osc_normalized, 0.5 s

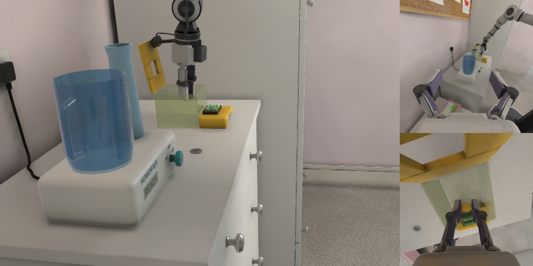R 598 -449 880, 11 -10 -99, -25 -97 7, 22. L 520 368 1175, 36 -93 -8, -93 -37 4, 96. Camera 318 572 1143, 23 -92 -33, -97 -22 -6

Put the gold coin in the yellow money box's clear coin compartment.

[0.000, -0.007, -0.303, 0.000, 0.000, 0.000, 0.55, 0.002, -0.001, -0.001, 0.000, 0.000, 0.000, -1.00]
